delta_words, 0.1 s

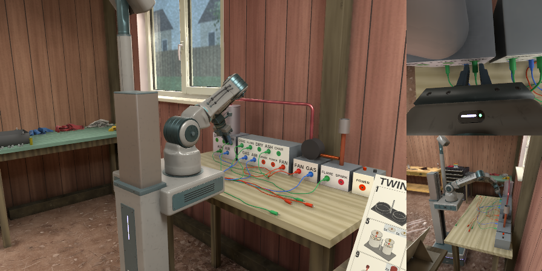R 145 408 1846, 38 87 31, 65 -1 -76, 22. Base. Camera 522, 0 19 98, 100 2 0

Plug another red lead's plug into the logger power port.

R up 1 near 2 tipaway 0 open 4 B500500500
